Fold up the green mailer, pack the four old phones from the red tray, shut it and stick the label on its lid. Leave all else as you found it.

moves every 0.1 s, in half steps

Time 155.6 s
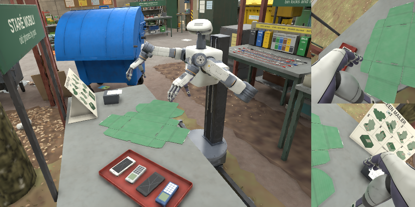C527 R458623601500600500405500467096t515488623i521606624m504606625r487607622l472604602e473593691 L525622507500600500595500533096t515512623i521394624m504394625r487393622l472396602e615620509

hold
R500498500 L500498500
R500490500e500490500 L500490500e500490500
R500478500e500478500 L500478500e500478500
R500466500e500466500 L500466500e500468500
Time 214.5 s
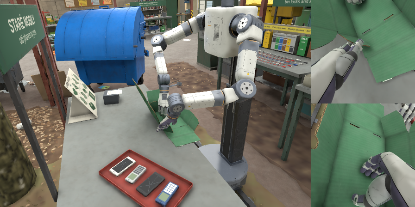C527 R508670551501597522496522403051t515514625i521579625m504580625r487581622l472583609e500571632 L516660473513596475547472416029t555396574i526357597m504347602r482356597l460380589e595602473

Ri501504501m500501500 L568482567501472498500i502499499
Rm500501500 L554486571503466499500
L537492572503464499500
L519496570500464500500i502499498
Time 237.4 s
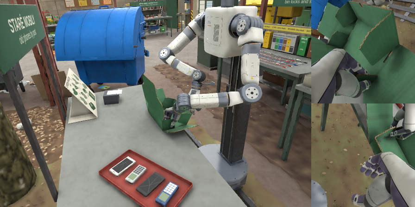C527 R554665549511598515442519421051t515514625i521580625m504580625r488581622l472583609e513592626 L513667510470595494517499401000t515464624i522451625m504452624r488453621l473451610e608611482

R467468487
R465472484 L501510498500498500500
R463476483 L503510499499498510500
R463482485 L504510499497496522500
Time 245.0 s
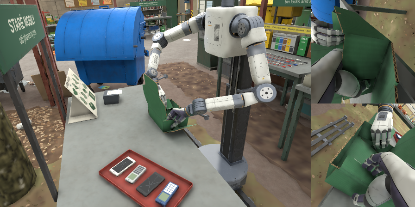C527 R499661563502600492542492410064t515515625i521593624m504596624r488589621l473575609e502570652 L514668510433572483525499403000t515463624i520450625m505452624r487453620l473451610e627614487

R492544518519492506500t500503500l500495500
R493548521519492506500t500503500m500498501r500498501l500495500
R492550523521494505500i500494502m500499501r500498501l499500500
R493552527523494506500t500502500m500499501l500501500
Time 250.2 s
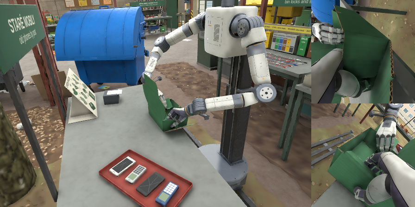C527 R497664566510598484556481419061t516528624i519604623m503603624r487597620l473592608e506578652 L514668510433573483524500403000t515463624i520451625m505451625r488451621l473451610e627614487

hold
R501530517508498501500
R501530517504498499500
R501530517501498498500
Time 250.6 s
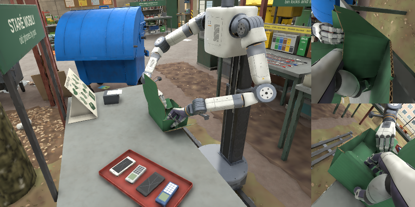C527 R497665566511598482555479420061t516528624i519604623m503603624r487597621l473592608e506579653 L514668510433573483524500403000t515463624i520451625m505451625r488451621l473451610e628614487

R499528516501498498500
R499526516501496496500
R499524516501496496500r501497501
R499522516501498498500
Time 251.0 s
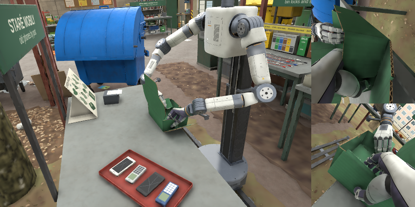C527 R497665566515596477555472421061t516528624i519604623m503603624r487597621l473592608e508582653 L514668510433573483524500403000t515463624i520451625m505451625r488451621l473451610e628614487

R499522516501498498500
R499520516503498499500
Rr500497501
hold
hold
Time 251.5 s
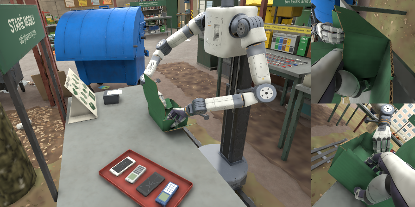C527 R497666566517595473554468422061t516528624i519604623m503604624r487598621l473592608e509583653 L514668510433573483524500403000t515463624i520451625m505451625r488451621l473451610e628614487

R501518515513496506500r501497501
R502518513520496511500
R502518511525498515500r501498501
R502522511525498515500
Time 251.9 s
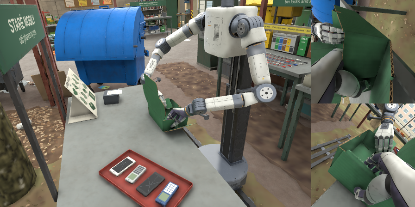C527 R497665566514597479555475420061t516528624i519604623m503603624r487598621l473592608e507580653 L514668510433573483524500403000t515463624i520451625m505451625r488451621l473451610e628614487

R502524513520498511500
Rr500499500
hold
hold
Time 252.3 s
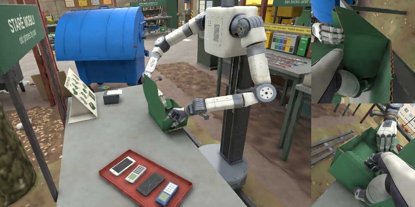C527 R497665566509598484556482419060t516528624i519604623m503603624r487598621l473592608e506578653 L514668510433573483524500403000t515463624i520451625m505451625r488451621l473451610e628614487

R501530517506498500500r500498500
R499528516503498499500e502506494
R499528516503496499500
R499526515503496499500
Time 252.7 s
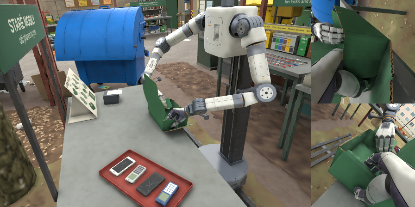C527 R497665566512597480556476420060t516528624i519604623m503603624r487598621l473592608e507579652 L514668510433573483524500403000t515463624i520451625m505451625r488451621l473451610e628613487

R501524517501498498500
R499522516499498497500
R499522516499498497500
R499520516499498497500
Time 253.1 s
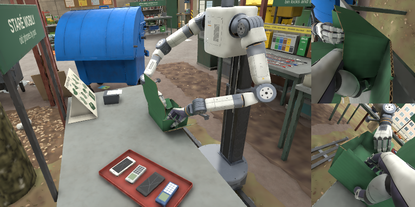C527 R497666567516595474554470421061t516528624i519604623m503603624r487599621l473592608e509582653 L514668510433573483524500403000t515463624i520451625m505451625r488451621l473451610e628614487

hold
R499516515
hold
hold
R500516513513496506500
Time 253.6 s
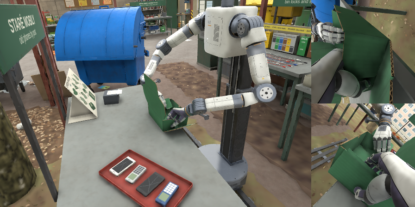C527 R497666567517595474554469422061t516528624i519604623m503603624r487599621l473592608e509583653 L514668510433573483524500403000t515463624i520451625m505451625r488451621l473451610e628613487

R500516513520496511500
R502516511523498514500
R502520511523498514500r500497501
R502524513518498510500 Li499516493m500509495r500501500
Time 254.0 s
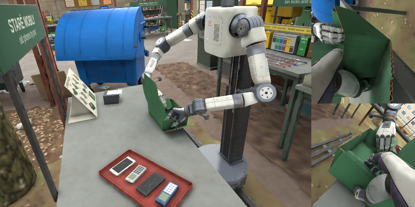C527 R497665567511598482555478420060t516528624i519604623m503603624r487598621l473592608e506579652 L514668510433573483524500403000t515463624i520451625m505451625r488451621l473451610e628613487

R500526513
R499526515511498504500
Rr500498500
hold
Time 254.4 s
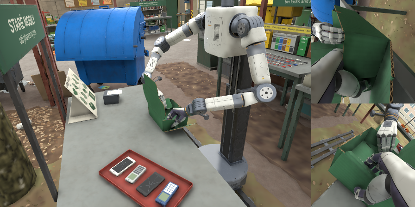C527 R497665567509598484556482419060t516528624i519604623m503603624r487598621l473592608e506578652 L514668510433573483524500403000t515463624i521451625m502452625r488451621l473451610e628613487

R502528513
R502528513509498503500
R499528515506498502500
R499526515503498499500
R499526515503498499500
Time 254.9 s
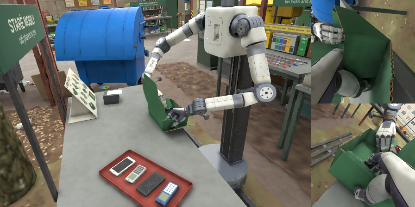C527 R497665567511598482555479420060t516528624i519604623m503603624r487598621l473592608e507579653 L514668510433573483524500403000t515463624i521451625m502452625r488451621l473451610e628614487

R499524515501498498500
R499522515501498498500 Lm503509494r500502499
R499522516499498497500
R499520516499496496500
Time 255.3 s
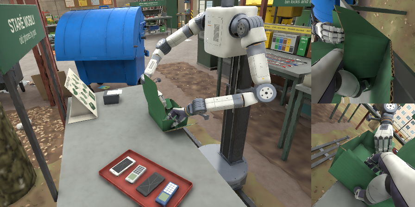C527 R497666567515596476554471421060t516528624i519604623m503603624r487598621l473592608e509582653 L514668510433573483524500403000t515463624i521451625m504452624r487452621l473451610e628614487

R499518516499496496500
hold
R499514515504498501500
R499514515r501497501
R499514515505498504500
